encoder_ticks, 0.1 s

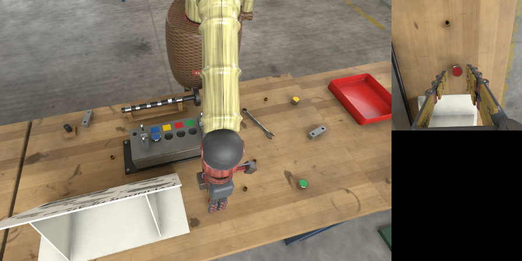R joints -9 56 15 53 0 55 77, 803 123 57, 0 0 -100, 92 38 0, 44. Torso joints 252. Base. Camera 1027 107 705, -57 -8 -82, -14 99 -1
1944,2685,2224,2652,2045,2673,2923,44,252,0,0,2048

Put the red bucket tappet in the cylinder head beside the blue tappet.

1944,2700,2228,2645,2044,2658,2924,44,252,0,0,2048
